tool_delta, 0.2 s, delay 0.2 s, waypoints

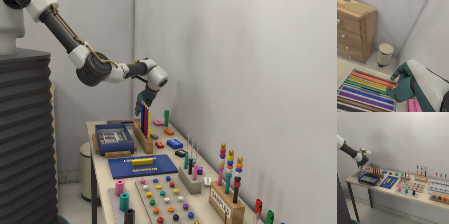R -122 440 1409, -31 95 -9, -19 3 98, 11, tips 15 28 124, 15 65 125, 7 44 73, -10 40 65, -22 39 59. Base. Camera 494, 2 29 96, 100 -5 0

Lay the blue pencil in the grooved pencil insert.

R513452476494465530501t500500500i499500500m500500501r500500500l501500499 B500500500
